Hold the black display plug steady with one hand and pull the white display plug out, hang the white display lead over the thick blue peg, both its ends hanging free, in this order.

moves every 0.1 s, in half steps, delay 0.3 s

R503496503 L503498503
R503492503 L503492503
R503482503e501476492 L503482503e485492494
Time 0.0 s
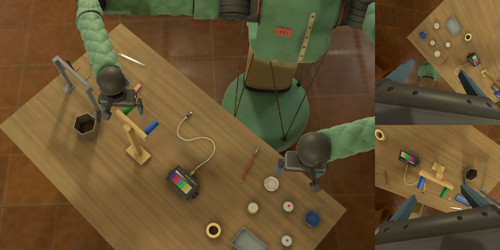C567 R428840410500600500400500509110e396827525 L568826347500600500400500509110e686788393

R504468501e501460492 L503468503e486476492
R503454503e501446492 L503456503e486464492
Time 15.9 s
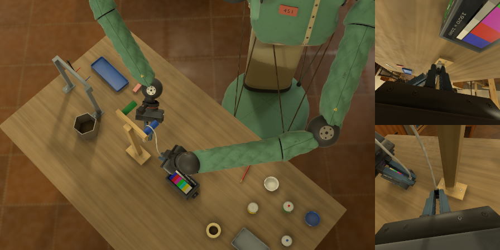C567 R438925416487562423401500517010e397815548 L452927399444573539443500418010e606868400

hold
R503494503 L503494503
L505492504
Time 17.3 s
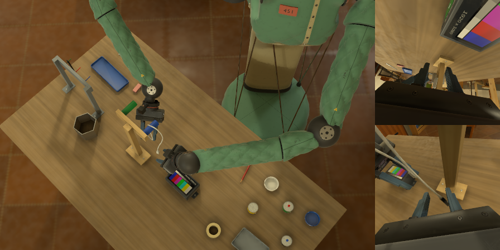C567 R438924417487562422401500517040e397815548 L452926399444573539443501418040e607868400

R522456575 L565448489499512502500
R528458591 L581450498500520500500
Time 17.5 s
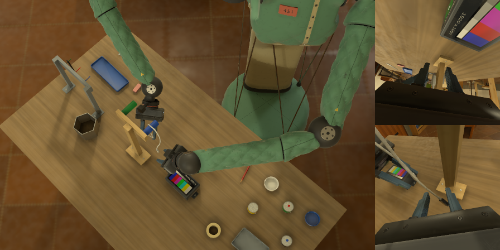C567 R438922419487562423401500517040e398813552 L454924397444573539443500418040e609866398

R531466594 L587460509500526500500
R527478584 L578472514500526500500
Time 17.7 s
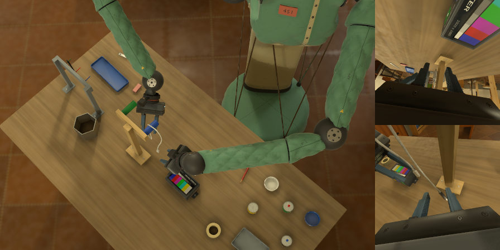C567 R440918427487562423401500517040e400811562 L461919396445573541440500420040e616865395

R523484567 L564480513501522498500
R515490543 L539488509501516498500
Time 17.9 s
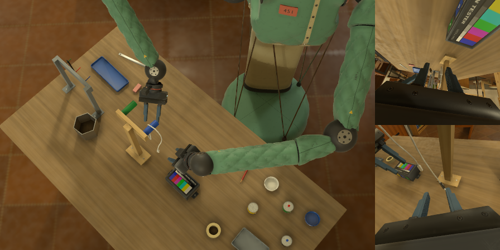C567 R444914438487562422401500517040e404808573 L470914397449573545433499426040e623863393

L516494504
hold
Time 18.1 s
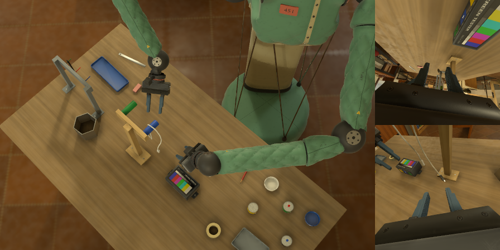C567 R446912445486562422401500517040e407806580 L477912398453574549427499431040e628863391

hold
hold
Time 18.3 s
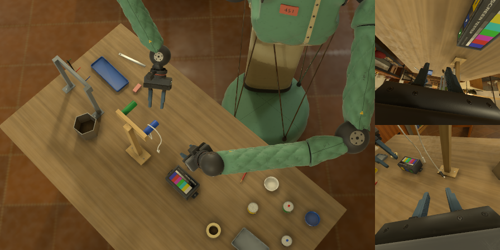C567 R447912447487562422401500517040e408806582 L479912398455574550425500434040e629862391

hold
hold
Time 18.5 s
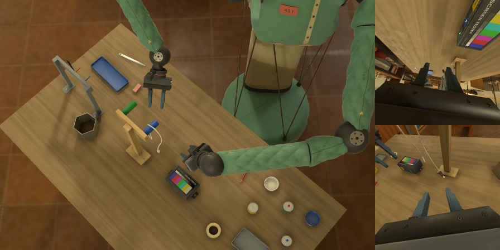C567 R447912447487562422401500517040e408806582 L479912398455574551425500434040e628862391

hold
hold
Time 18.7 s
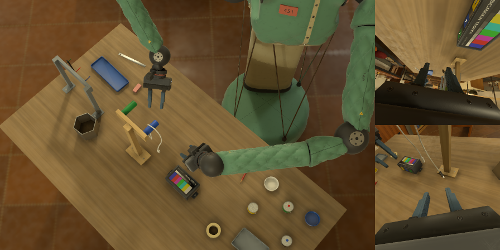C567 R447912447487562422401500517040e408806582 L479912398455574551425500434040e629862391

hold
hold
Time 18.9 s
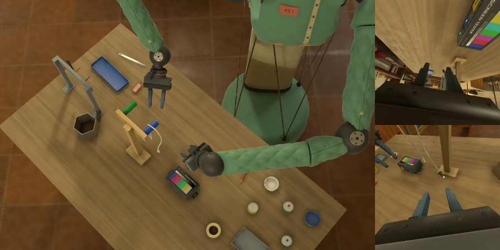C567 R447912447487562422401500517040e408806583 L479912398455574551425500434040e629862391

hold
hold
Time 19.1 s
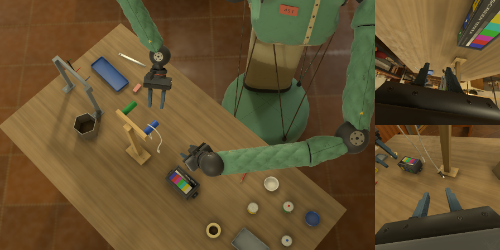C567 R447912447487562422401500517040e408806582 L479912398455574551425500434040e629862391

hold
hold
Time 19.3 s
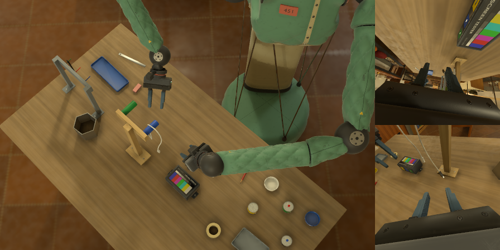C567 R447912447487562422401500517040e408806582 L479912398455574551425500434040e629862391

hold
hold
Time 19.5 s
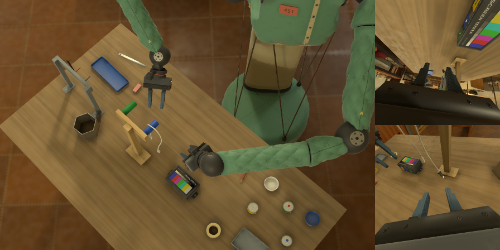C567 R447912447487562422401500517040e408806582 L479912398455574551425500434040e629862391

hold
hold
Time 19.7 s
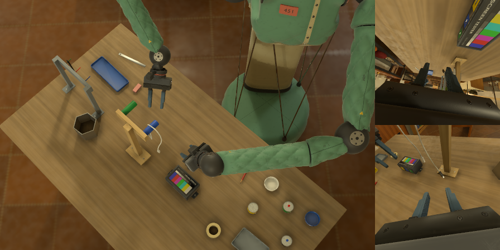C567 R447912447487562422401500517040e408806582 L479912398455574551425500434040e629862391

done
